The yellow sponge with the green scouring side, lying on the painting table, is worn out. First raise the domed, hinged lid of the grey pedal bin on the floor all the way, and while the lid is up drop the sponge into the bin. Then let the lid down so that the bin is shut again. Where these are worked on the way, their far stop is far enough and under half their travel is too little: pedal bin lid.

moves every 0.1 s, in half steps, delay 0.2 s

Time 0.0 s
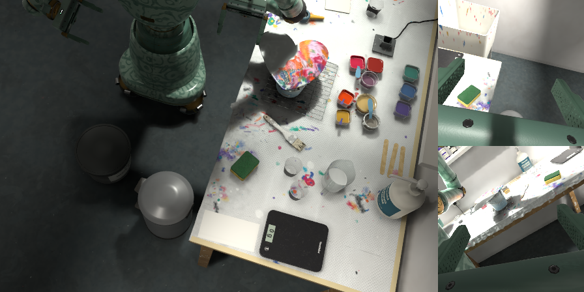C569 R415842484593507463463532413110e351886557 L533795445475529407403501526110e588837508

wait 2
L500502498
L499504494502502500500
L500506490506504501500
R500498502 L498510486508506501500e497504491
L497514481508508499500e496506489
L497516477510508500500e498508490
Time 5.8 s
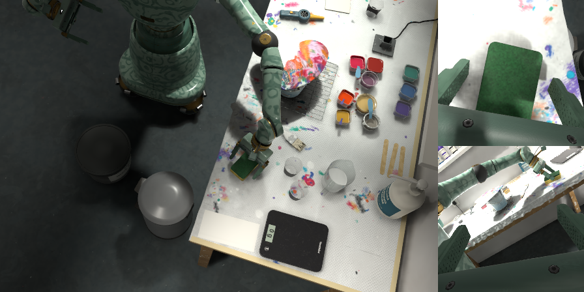C569 R415842484593508463463532413110e351886557 L545900378467588465427500568100e559834468

hold
hold
L502498502500500500460
L502498502500500500460
L500498500500500500468
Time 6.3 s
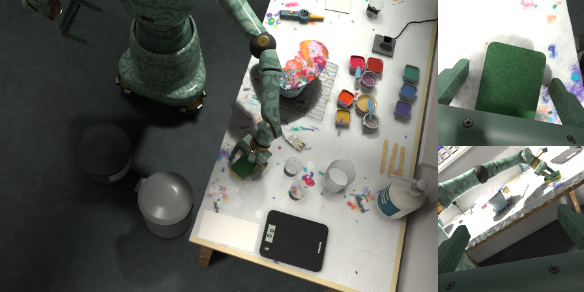C569 R415842484593507463463532413110e351886557 L545901378467588465427500568080e558835467

hold
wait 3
L500500502
hold
hold
L495476503498500500500
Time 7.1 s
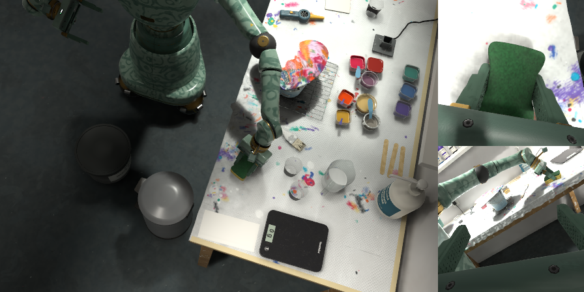C569 R415842484593507463463532413110e351886557 L545901378467588465427500568050e558835467

L485450504498498498500
L458440508497496495500
L431448512497496491500
L413468513498494490500
L401490511495494491500
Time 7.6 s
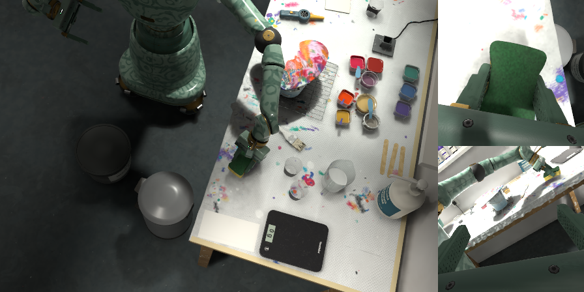C569 R415842484593507463463532413110e351886557 L538892379471588463425503566050e564828471

L399502513495494491500e479484481
L399510513496492489500e467486475
L401518511496492489500e456492469
L403530511496492487500
L409542510494490487500
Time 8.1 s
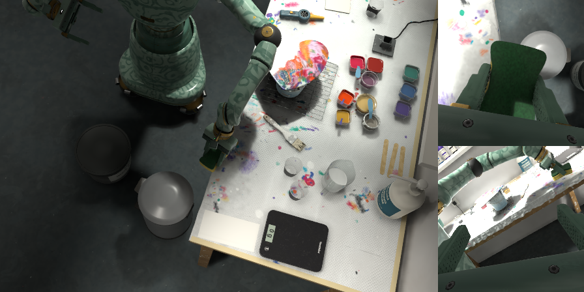C569 R415842484593507463463532413110e351886557 L514890382481589458423513562050e559825467

L416552509494490487500
L420560508494490485500
L424566507494490485500
L428570507494490487500
L432574508494490487500
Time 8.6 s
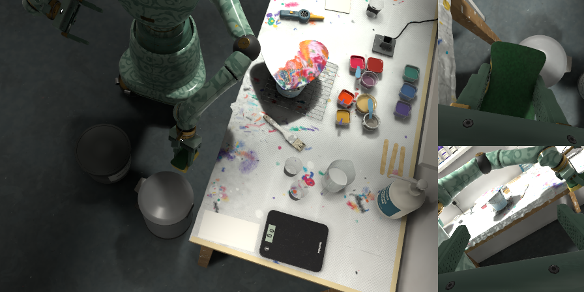C569 R415842484593508463463532413110e351886557 L487905385498588452420528553050e535830456

L432574506494492485500
L434572506494492485500
L443564505494492487500
L453554505494492489500
L463542504495494491500
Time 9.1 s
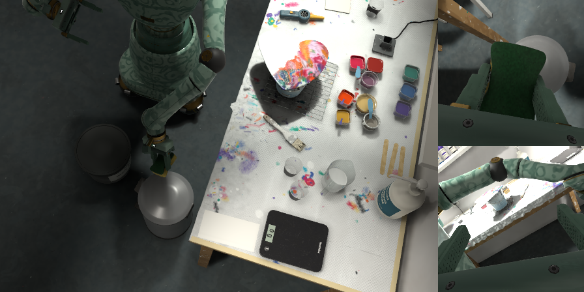C569 R414842484593508463463532413110e351886557 L467925387514584448421541545050e507844455

L473532504497496493500
L486516502
hold
L502498500
hold
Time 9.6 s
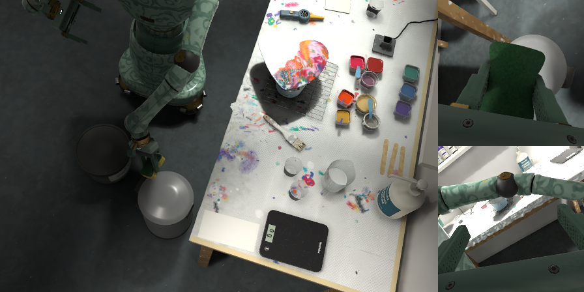C569 R414842484593507463463532413110e351886557 L459934387521581446422547540050e493852461

hold
hold
hold
L502498500
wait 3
R500502500 L500502502
R500510500e487502504 L500510502e503508494
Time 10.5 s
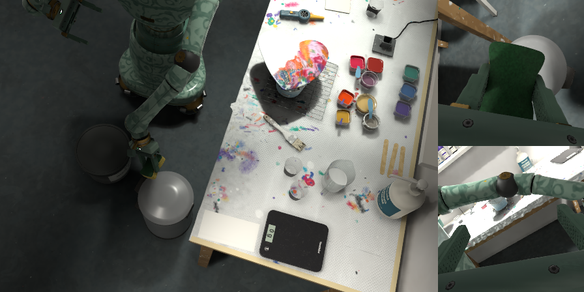C569 R415842484593507463463532413110e351886557 L460934387521581446421547540050e494852460

R500522500e479510505 L500524502e508518487
R500532498e477522503 L502536500e511526479
R500540498e479528503 L500542498502500500500e512534477
R500548500502500500500e481534507 L500548500e509542479
R500550500e485536508 L500550500e509544481
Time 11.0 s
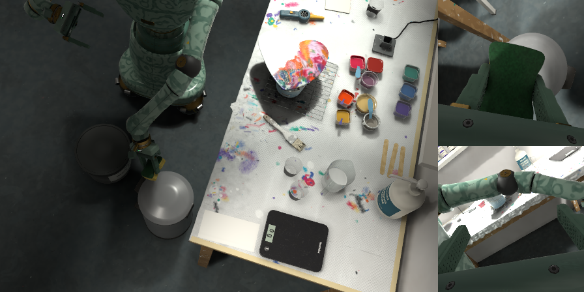C569 R415849484593508463463532413110e346890558 L460942388521582446422547541050e496859457

R500544500e487534504 L500544502e511538479
R500538500e488534502 L500538502e512534477
R500534502e488534498 L500534500e512532477
R500538502e488536500 L500538500e510536477
R500540500500500498500e490536500 L500540500e510538477
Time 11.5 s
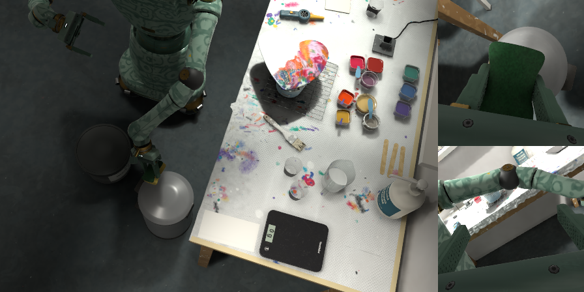C569 R414862484593508463463533413110e342900559 L460955388521582447421547541050e499869451

R500538500e488534498 L502538502e512536477
R500538500e480526499 L500536502e509536479
R500538498e476522498 L500536500e509536479
R499544494502500500500e480526497 L500538500e509538479
R495550491504500499500e488534496 L500538500e509538479
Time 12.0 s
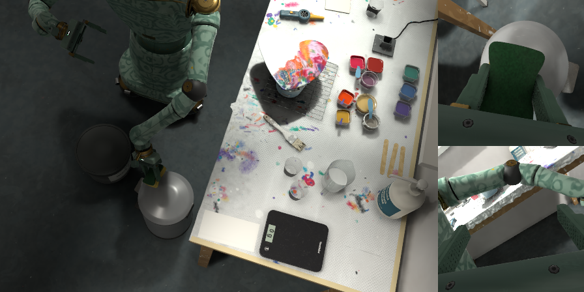C569 R414873483593507463463534413110e338908559 L460966388521582447421547541050e502879445

R496556489507500497500e497542495 L500538500e509540479
R496554487507500497500e497544491 L500536500e509540479
R496556487507500497500e497544491 L500536500e509540479
R496558487506500499500e499546492 L500538500e509542479
R496558487506500499500e499546492 L500538500e509544481
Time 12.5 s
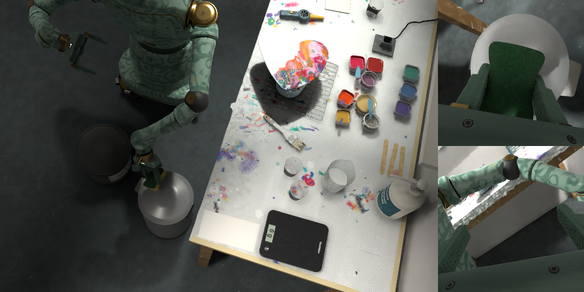C569 R413887480593508464464539415110e336917558 L460976388521582447421546541050e504888440

R498550490506500499500e496542489 L500530500498500500500e511540479
R499536494506500499500e492538487 L500520500e514532478
R499520496e495524491 L500508498e510520487
Re498508498 Le507510497
L500494500
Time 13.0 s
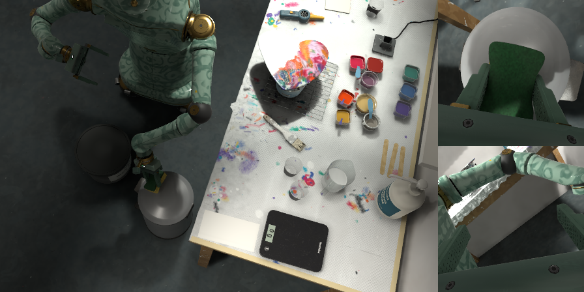C569 R412901477593509464464544418110e335930555 L460985387521582446422547541050e508900434

hold
hold
hold
L487514520499500504500e490504502
L471530542499502506500e481514505
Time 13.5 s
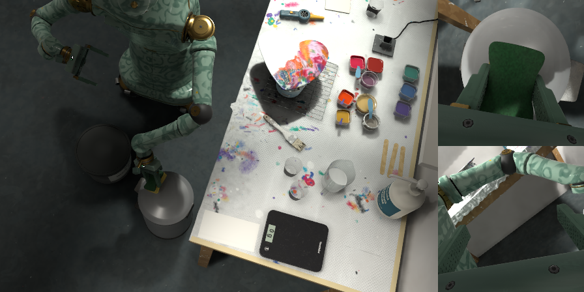C569 R412901477593509464464544418110e335930555 L460984387521582446422547541050e508900434

L456542560499504508500e471522508
L449550571498502512500e458522510
L444552574498502512500e448518510
L446552575498504512500e441518513
L448558573500504510500e438522521
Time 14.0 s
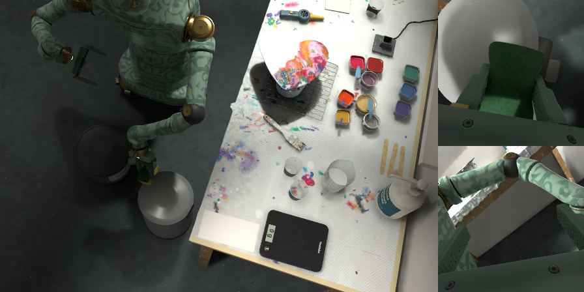C569 R412901477593509464464544418110e335930555 L449994402513582445419541541050e501904436

L454566564500502510500e439532529
L470582538e453554539
L488594510499502504500e470570550
L500588490500502502500e482570554
L504570476e484560550
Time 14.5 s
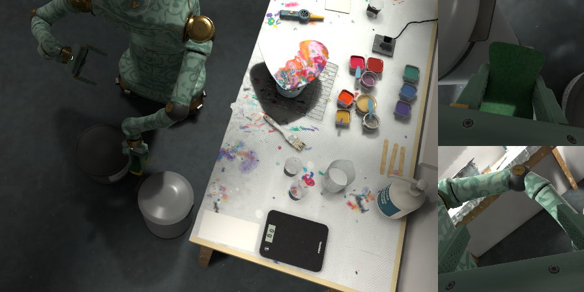C569 R412901477593509464464544418110e335930555 L438999416505583444417534543050e484917446

L508544461
L510518449
L507504453
L505500466
L503484482
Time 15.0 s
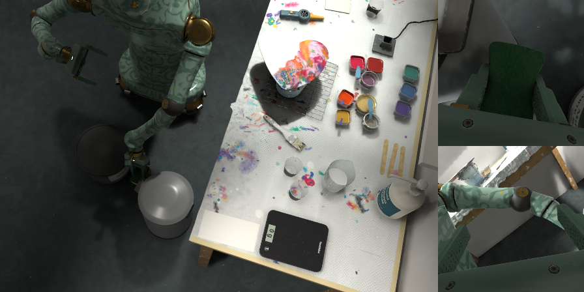C569 R412901477593509464464544418110e335930555 L439999406505583444417534543050e480927455

L499464492
L500446498
L500430500500500498500
L503410494503498492500
L503396490506496487500
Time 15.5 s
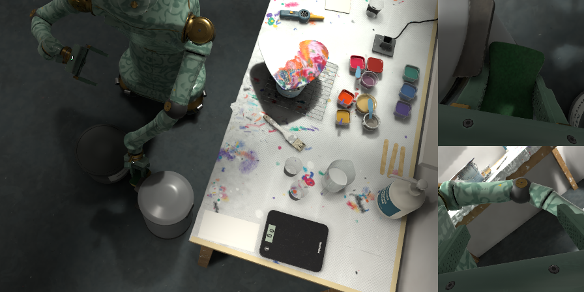C569 R412901477593509464464544418110e335930555 L439999404505583444417534543050e485918446

L510392485509494481500
L521394481509494479500
L532398477509492479500e504414472
L541402472509492479500
L550406467509492481500
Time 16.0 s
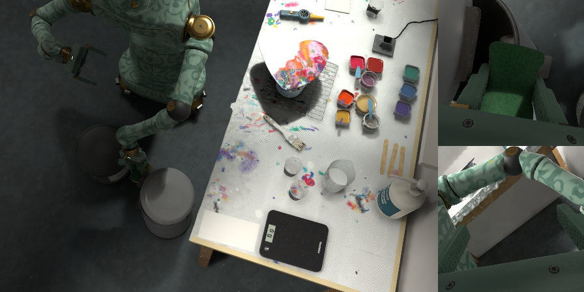C569 R412901477593509464464544418110e335930555 L444989400521584451421544541050e487895435

L558412464507490481500
L567420460507490479500
L573426457509490479500
L580436454507490481500
L582444452507490483500
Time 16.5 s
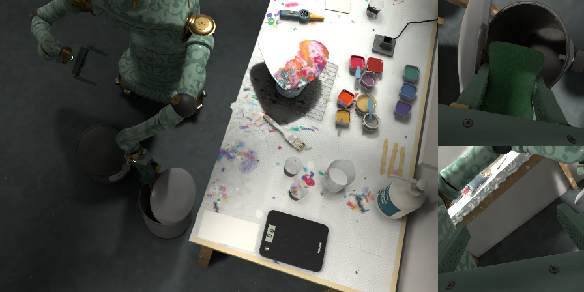C569 R412901477593509464464544418110e335930555 L460966389541582459426556539050e494878432

L587454451507490483500e533492495
L589462449505488483500e533506497
L582476454504490484500
L569484462504492486500
L555490472502494488500
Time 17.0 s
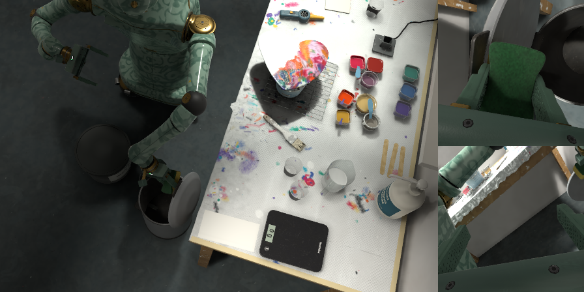C569 R412901477593509464464544418110e335930555 L481955377555577468432564535050e501875431

L542494478501496492500e509518497
L529496484501496494500e508518499
L520498489501498496500
L509496495
hold
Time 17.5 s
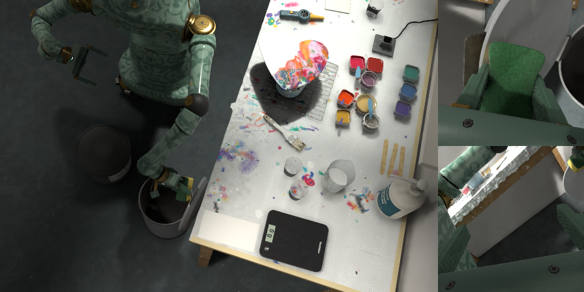C569 R412901477593509464464544418110e335930555 L494954369563573473436569534050e504878431

hold
hold
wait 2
L498500502
hold
hold
